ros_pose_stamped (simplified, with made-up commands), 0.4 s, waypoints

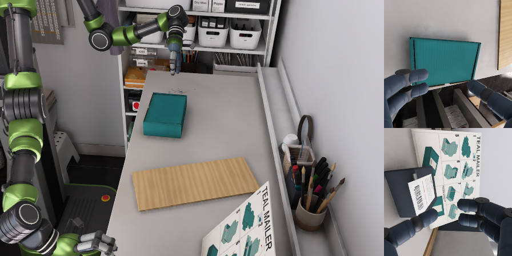R 447 -791 142, 99 -5 -14, 14 -1 99, 26, tips 0 -22 129, 12 21 131, -12 21 131. L 528 41 196, 0 -38 -93, -7 -92 38, 54, tips 0 36 134, 12 -35 134, -12 -35 135. Base. Camera 608 -1318 923, 0 81 -59, 100 3 5
right_pose: {position: {x: 0.4474, y: -0.7912, z: 0.1419}, orientation: {x: 0.547, y: 0.520, z: 0.452, w: 0.476}}
right_gripper: {position: 0.0261}
right_thumb: {thumb_x: 0.0000, thumb_y: -0.0222, thumb_z: 0.1295}
right_index: {index_x: 0.0115, index_y: 0.0207, index_z: 0.1307}
right_middle: {middle_x: -0.0115, middle_y: 0.0213, middle_z: 0.1307}
left_pose: {position: {x: 0.5281, y: 0.0412, z: 0.1958}, orientation: {x: 0.981, y: -0.032, z: 0.007, w: 0.192}}
left_gripper: {position: 0.0538}
left_thumb: {thumb_x: 0.0000, thumb_y: 0.0360, thumb_z: 0.1338}
left_index: {index_x: 0.0115, index_y: -0.0349, index_z: 0.1342}
left_middle: {middle_x: -0.0115, middle_y: -0.0349, middle_z: 0.1350}
base: {forward: 0.0000, left: 0.0000, turn_left: 0.000}

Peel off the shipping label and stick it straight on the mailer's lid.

right_pose: {position: {x: 0.4473, y: -0.7915, z: 0.0972}, orientation: {x: 0.547, y: 0.520, z: 0.452, w: 0.476}}
right_gripper: {position: 0.0257}
right_thumb: {thumb_x: 0.0000, thumb_y: -0.0217, thumb_z: 0.1298}
right_index: {index_x: 0.0115, index_y: 0.0206, index_z: 0.1308}
right_middle: {middle_x: -0.0115, middle_y: 0.0215, middle_z: 0.1308}
left_pose: {position: {x: 0.5283, y: 0.0407, z: 0.1521}, orientation: {x: 0.981, y: -0.032, z: 0.008, w: 0.192}}
left_gripper: {position: 0.0535}
left_index: {index_x: 0.0115, index_y: -0.0348, index_z: 0.1343}
left_middle: {middle_x: -0.0115, middle_y: -0.0347, middle_z: 0.1352}
base: {forward: -0.0001, left: 0.0001, turn_left: 0.000}
